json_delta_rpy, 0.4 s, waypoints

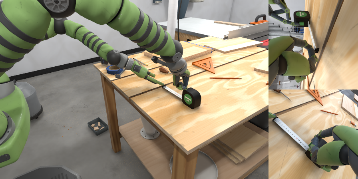R 765 -330 66, -3 -1 -100, 96 27 -4, 0, tips 35 91 108, 29 119 144, 5 30 68. L 820 -65 30, 81 8 -59, -14 99 -6, 0, tips 35 -91 109, 29 -117 143, 5 -30 68. Camera 283 -822 491, 41 76 -50, 86 -50 -5

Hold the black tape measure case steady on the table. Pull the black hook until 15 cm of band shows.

{"right": {"position": {"x": -1.2, "y": 0.7, "z": -14.5}, "rotation": {"roll": -0.1, "pitch": 0.2, "yaw": -0.1}, "thumb": {"thumb_x": -0.1, "thumb_y": -0.1, "thumb_z": 0.0}, "index": {"index_x": -0.3, "index_y": -0.3, "index_z": -0.3}, "middle": {"middle_x": 0.0, "middle_y": 0.0, "middle_z": -0.1}}, "left": {"position": {"x": 1.0, "y": 2.0, "z": -2.0}, "rotation": {"roll": 0.6, "pitch": 0.1, "yaw": 0.3}, "thumb": {"thumb_x": -0.1, "thumb_y": 0.1, "thumb_z": 0.0}, "index": {"index_x": 0.4, "index_y": 5.4, "index_z": 1.8}, "middle": {"middle_x": 0.1, "middle_y": 0.3, "middle_z": 0.5}}}
